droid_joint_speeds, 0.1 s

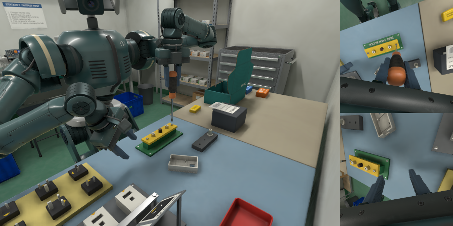R joints 40 50 -37 123 -95 88 36, 377 -142 82, 2 50 -87, 37 -81 -45, 56. L joints 102 34 -78 116 -72 102 -124, 353 94 219, -1 -1 -100, 50 87 -1, 29. Torso joints 343. Base. Camera 775 -405 413, -59 68 -43, 76 65 -1

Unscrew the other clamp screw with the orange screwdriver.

[0.00, 0.00, 0.00, 0.00, 0.00, 0.00, 0.00, 0.49, 0.00, 0.00, 0.00, 0.00, 0.00, 0.00, 0.00, 1.00, 0.000, 0.000, 0.000, 0.00]
